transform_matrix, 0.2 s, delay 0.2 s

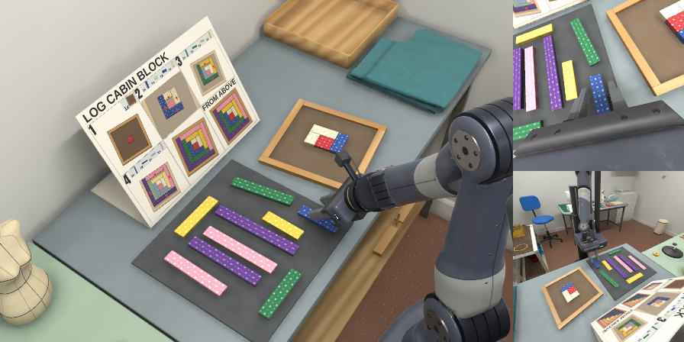R 429 -100 49, 64 4 -77, 7 -100 1, 37. Base. Camera 9 586 1083, 43 -49 -75, -76 -64 -2
matrix: 0.763 0.072 0.642 0.429 0.063 -0.997 0.037 -0.100 0.643 0.012 -0.765 0.049; gripper: 0.037
base: 0.000 0.000 0.000

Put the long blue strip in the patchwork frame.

matrix: 0.764 0.071 0.641 0.430 0.062 -0.997 0.038 -0.100 0.642 0.010 -0.767 0.045
